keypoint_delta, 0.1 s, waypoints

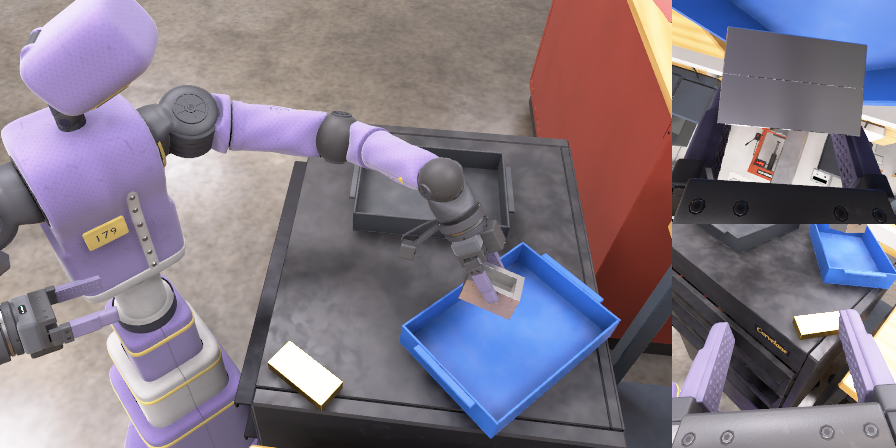R -292 617 419, 84 18 52, 55 -29 -79, 68. L 234 730 530, 49 76 -42, 36 26 89, 60. Camera 856, 0 75 66, 100 0 0

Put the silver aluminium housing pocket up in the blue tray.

R500500501500499499500499499 L496525482520476481502507513
